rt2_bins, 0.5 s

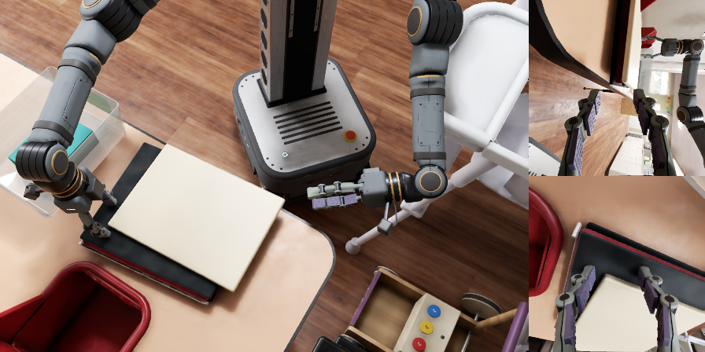R 409 -622 60, 6 17 -98, -94 34 0, 60. L 508 -184 52, -27 -93 -26, -7 -25 97, 46. Camera 902 -433 994, -45 15 -88, 31 95 0

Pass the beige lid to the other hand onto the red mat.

0 127 126 135 129 128 129 52 132 131 131 127 126 128 143
